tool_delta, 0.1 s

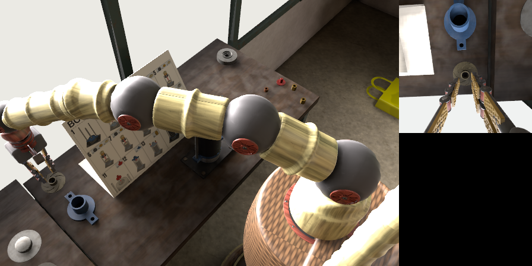R -494 986 573, 0 100 0, -68 0 -74, 29. Base. Camera 1060, 0 81 59, 100 1 0

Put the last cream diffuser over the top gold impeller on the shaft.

R500500503 B500500500
